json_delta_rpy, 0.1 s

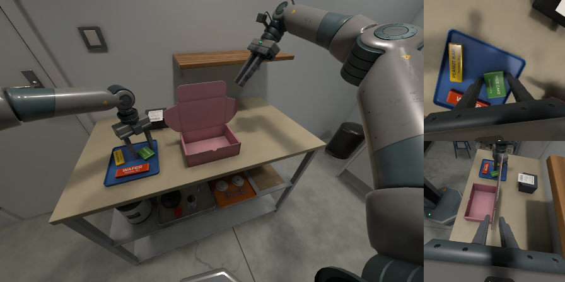R 730 -262 278, -7 58 -81, 99 12 0, 26. L 667 189 19, 0 0 -100, 61 -79 0, 68. Base. Camera 139 -18 485, 74 -16 -65, -21 -98 0

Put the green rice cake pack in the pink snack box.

{"left": {"rotation": {"roll": 0.0, "pitch": 0.0, "yaw": -0.3}, "grip": 0.38}}
